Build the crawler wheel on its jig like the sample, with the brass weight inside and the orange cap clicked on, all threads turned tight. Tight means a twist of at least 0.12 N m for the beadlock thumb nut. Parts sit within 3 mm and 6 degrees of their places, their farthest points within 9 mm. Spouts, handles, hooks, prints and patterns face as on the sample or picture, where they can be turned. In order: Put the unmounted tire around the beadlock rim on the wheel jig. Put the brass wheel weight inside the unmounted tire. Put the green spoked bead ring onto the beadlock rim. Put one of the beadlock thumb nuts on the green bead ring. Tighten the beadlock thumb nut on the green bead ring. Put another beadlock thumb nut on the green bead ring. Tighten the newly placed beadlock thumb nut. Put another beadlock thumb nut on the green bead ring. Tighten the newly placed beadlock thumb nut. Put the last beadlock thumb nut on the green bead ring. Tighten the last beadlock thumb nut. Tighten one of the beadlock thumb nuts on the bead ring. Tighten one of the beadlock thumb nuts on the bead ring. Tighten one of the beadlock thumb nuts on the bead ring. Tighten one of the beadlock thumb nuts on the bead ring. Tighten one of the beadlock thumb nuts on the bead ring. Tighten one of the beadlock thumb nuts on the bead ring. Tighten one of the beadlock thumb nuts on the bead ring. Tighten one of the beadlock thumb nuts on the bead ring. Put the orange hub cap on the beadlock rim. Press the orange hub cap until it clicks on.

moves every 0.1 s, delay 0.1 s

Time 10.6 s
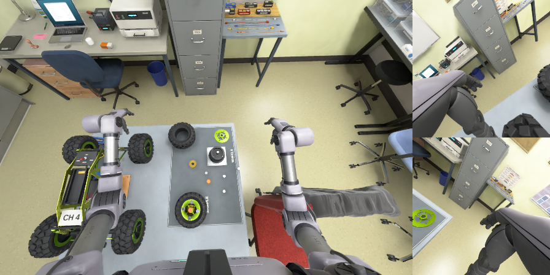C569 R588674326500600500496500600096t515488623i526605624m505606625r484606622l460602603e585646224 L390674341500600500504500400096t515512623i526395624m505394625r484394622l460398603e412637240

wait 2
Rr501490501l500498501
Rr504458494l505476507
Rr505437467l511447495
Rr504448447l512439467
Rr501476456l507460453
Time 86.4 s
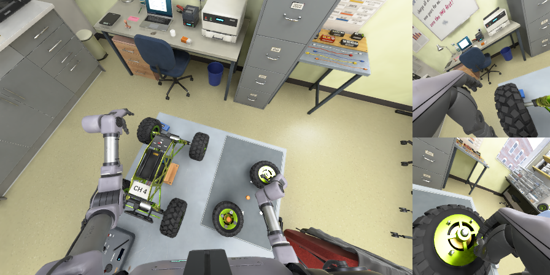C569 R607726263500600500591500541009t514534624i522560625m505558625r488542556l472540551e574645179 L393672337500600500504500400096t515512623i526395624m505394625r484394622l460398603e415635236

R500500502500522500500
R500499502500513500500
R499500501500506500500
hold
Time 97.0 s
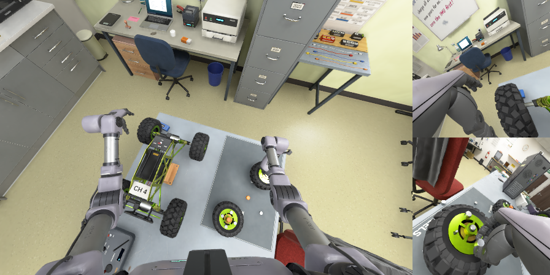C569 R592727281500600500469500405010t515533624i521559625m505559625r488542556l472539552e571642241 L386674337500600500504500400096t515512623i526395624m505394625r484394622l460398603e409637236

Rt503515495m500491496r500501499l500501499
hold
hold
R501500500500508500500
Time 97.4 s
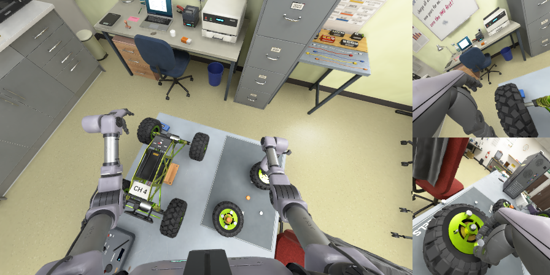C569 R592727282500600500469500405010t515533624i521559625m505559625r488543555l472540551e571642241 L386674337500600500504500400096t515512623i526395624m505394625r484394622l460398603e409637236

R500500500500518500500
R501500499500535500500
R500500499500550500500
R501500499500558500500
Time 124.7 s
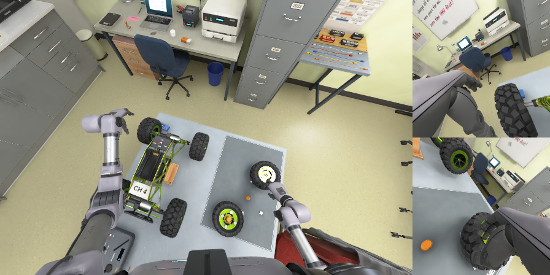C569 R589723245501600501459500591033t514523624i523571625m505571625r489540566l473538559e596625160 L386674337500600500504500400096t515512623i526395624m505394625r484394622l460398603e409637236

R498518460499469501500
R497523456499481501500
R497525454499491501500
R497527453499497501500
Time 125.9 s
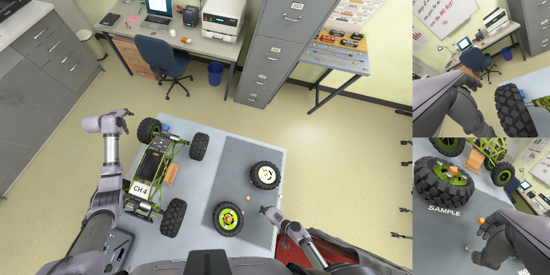C569 R587740214500600500433500574033t514523624i523571625m505571625r489540566l473538559e598621157 L386674337500600500504500400096t515512623i526395624m505394625r484394622l460398603e409637236

R498507500
R497516500
R495524500t501505500i500498500m500498500
R496527500t501501500i500499500m500499500
R498523500t500504500i500496500m500496500
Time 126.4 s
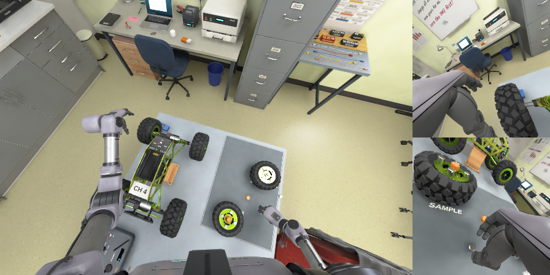C569 R586747214500600500433500574030t515525624i523570625m505570625r489540566l473538559e593628162 L386674337500600500504500400096t515512623i526395624m505394625r484394622l460398603e409637236

R500516500t500504500i500496500m500496500
R501507500t500504500m500496500
Rt500504500i500496500m500496500
Rt500503500i500496500m500496500
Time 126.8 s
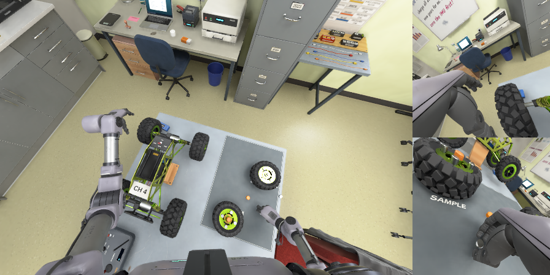C569 R586752214500600500433500574022t515529624i522566625m505566625r489540566l473538559e592631165 L386674337500600500504500400096t515512623i526395624m505394625r484394622l460398603e409637236

Rt500503500i500496500m500496500
Rt500503500i500496500m500496500
Rt500503500i500496500m500496500
Rt500501500i500495500m500496500
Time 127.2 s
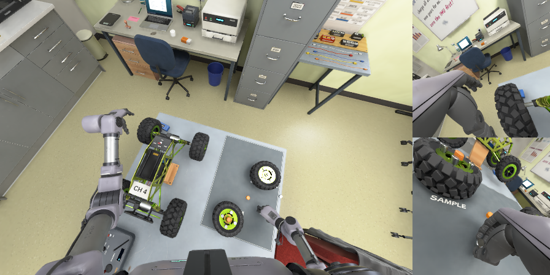C569 R586752214500600500433500574014t515532624i522562625m505561625r489540566l473538559e592631165 L386674337500600500504500400096t515512623i526395624m505394625r484394622l460398603e409637236

Ri500499500m500501500
Rt501508498i500498499m500498499
R500497501500499500500t502515496i500495498m500496498r500500497l500500497
R501491504500496500500t502518494i499492497m500492497
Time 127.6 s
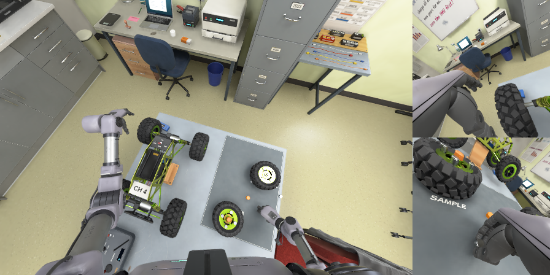C569 R586752214500600500433500574013t515533624i522561625m505561625r489540566l473538559e592631164 L386674337500600500504500400096t515512623i526395624m505394625r484394622l460398603e409637236

R504482512500488500500t501515495r500500497
R507475522500479500500t501515495i499490497m500491497r500500497l500500498
R509469532500470500500m500491496l500500498
R510466538500463500500r500500497l500500498
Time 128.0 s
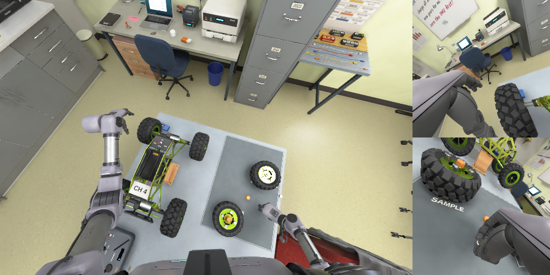C569 R588744220500600500419500559010t515534624i522560625m505560625r489540561l473538556e598628167 L386674337500600500504500400096t515512623i526395624m505394625r484394622l460398603e409637236

R511465541500460500500t502516495i499492497r500501497l500501498
R511466541500460500500
R511467542500460501500r500501497l500501498
R512469543500460501500
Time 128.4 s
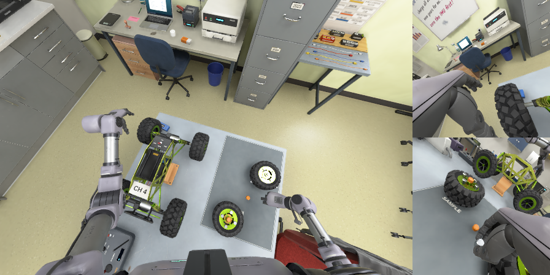C569 R592730236501600501400501506010t515534624i522559625m505560625r488541558l473539553e606629180 L386674337500600500504500400096t515512623i526395624m505394625r484394622l460398603e409637236

R512474546499460500500
R513481548499460499500r500501499l500501499
R513488552499459500500
R513493553500460500500
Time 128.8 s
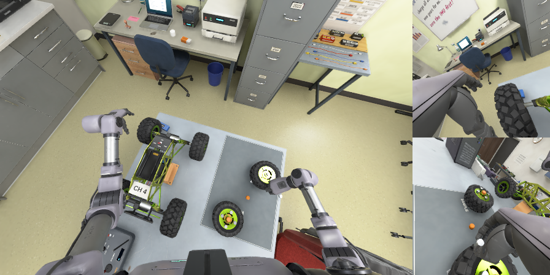C569 R604718254501600501413501451010t515534624i522559625m505560625r488542556l472539552e605637203 L393672337500600500504500400096t515512623i526395624m505394625r484394622l460398603e415635236

R511498551500462500500
R510502547499464500500
R507503537499471499500
R504503524499480499500
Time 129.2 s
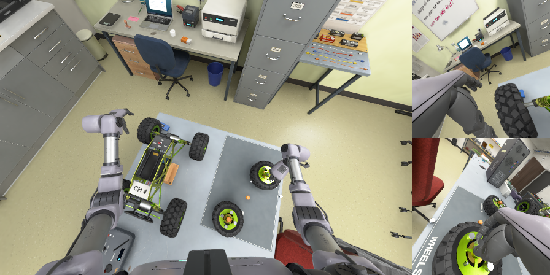C569 R609717274499600500448500415010t515534624i522559625m505560625r488543556l472540551e590640231 L392672337500600500504500400096t515512623i526395624m505394625r484394622l460398603e415635236

R501504510500490499500
R499503503
hold
hold
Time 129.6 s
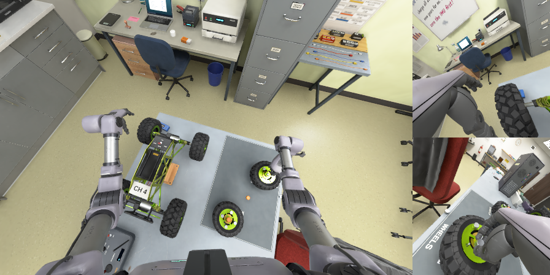C569 R604720279500600500459500409010t515534624i522559625m505560625r488543556l472540551e581641237 L386674337500600500504500400096t515512623i526395624m505394625r484394622l460398603e409637236

hold
hold
R502502498
R504503497
R506506496
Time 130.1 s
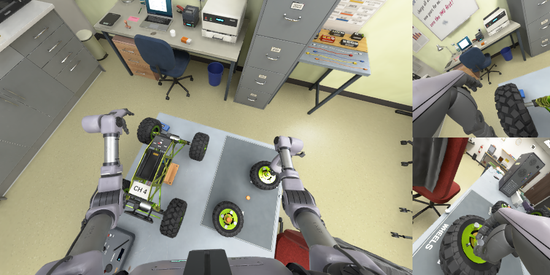C569 R604720279500600500459500409010t515534624i522559625m505560625r488543556l472540551e582641236 L386674337500600500504500400096t515512623i526395624m505394625r484394622l460398603e409637236

R506509495
R505512497
R503512498
R500510500500499500500
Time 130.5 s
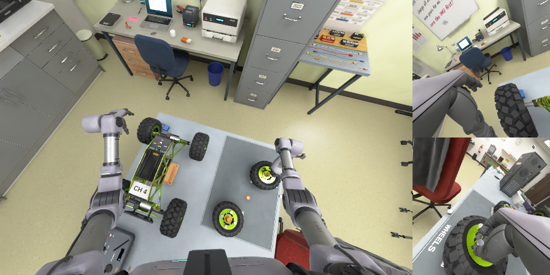C569 R606725277500600500459500409010t515534624i522559625m505560625r488543556l472540551e581640239 L386674337500600500504500400096t515512623i526395624m505394625r484394622l460398603e409637236

R500507500
R500504500
hold
hold
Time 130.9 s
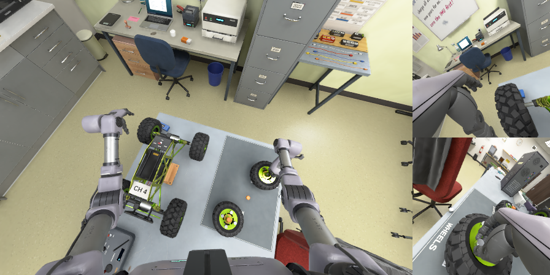C569 R606727277500600500460500408010t515534624i522559625m505560625r488543556l472540551e581639241 L386674337500600500504500400096t515512623i526395624m505394625r484394622l460398603e409637236

R500501500500509500500
R499501499500519500500
R499500499500536500500
R499501498500549500500
